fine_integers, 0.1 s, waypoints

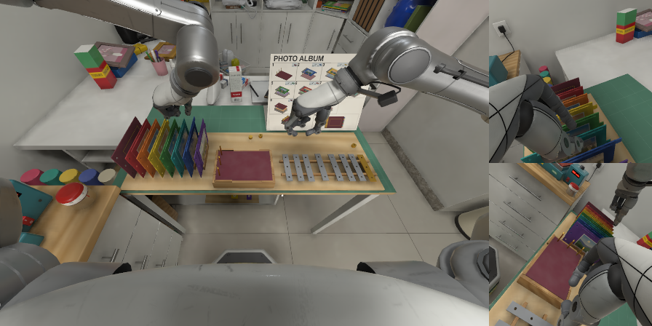R 470 -167 199, 0 0 -100, 0 100 0, 11, tips 16 31 122, 18 70 124, 7 47 80, -11 43 71. L 550 193 217, 37 0 -93, 0 -100 0, 5, tips 16 -35 135, 17 -65 135, 7 -47 80, -11 -43 72. Base. Head 0 55. Camera 128 -1 540, 58 0 -82, 0 -100 0
46959,-16711,19852,-46,31404,0,1140,1650,3112,12200,1831,7049,12388,662,4695,8006,-1069,4328,7135,55038,19261,21745,30842,-30,5971,487,1597,-3517,13467,1705,-6521,13544,658,-4727,8037,-1084,-4339,7180,0,0,0,-25,9540

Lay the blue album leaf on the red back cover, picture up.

47003,-16811,19936,-45,31405,-23,1122,1588,3042,12162,1825,7053,12389,653,4634,8039,-1071,4324,7062,55012,19327,21750,30843,-30,5972,605,1565,-3522,13465,1681,-6631,13561,648,-4747,8076,-1086,-4338,7166,4,1,-6,-50,9476
